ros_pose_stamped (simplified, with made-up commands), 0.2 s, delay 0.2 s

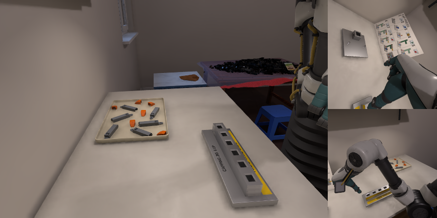R 537 -101 201, 7 -18 -98, 100 -3 8, 72, tips 15 -12 123, 15 106 124, 6 43 74, -10 40 66, -21 39 60. Base. Camera 839 -165 366, -72 -54 -44, -59 81 -4
pose: {position: {x: 0.5373, y: -0.1014, z: 0.2008}, orientation: {x: 0.715, y: 0.692, z: -0.038, w: 0.089}}
gripper: {position: 0.0718}
thumb: {thumb_x: 0.0151, thumb_y: -0.0123, thumb_z: 0.1230}
index: {index_x: 0.0154, index_y: 0.1055, index_z: 0.1238}
middle: {middle_x: 0.0062, middle_y: 0.0434, middle_z: 0.0744}
ring: {ring_x: -0.0097, ring_y: 0.0399, ring_z: 0.0663}
little: {little_x: -0.0215, little_y: 0.0391, little_z: 0.0597}
base: {forward: 0.0000, left: 0.0000, turn_left: 0.000}

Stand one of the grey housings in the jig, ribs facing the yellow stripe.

pose: {position: {x: 0.5798, y: -0.2045, z: 0.2020}, orientation: {x: 0.697, y: 0.652, z: -0.137, w: 0.265}}
gripper: {position: 0.0717}
thumb: {thumb_x: 0.0149, thumb_y: -0.0120, thumb_z: 0.1231}
index: {index_x: 0.0156, index_y: 0.1056, index_z: 0.1242}
middle: {middle_x: 0.0062, middle_y: 0.0434, middle_z: 0.0743}
ring: {ring_x: -0.0098, ring_y: 0.0399, ring_z: 0.0661}
little: {little_x: -0.0213, little_y: 0.0391, little_z: 0.0597}
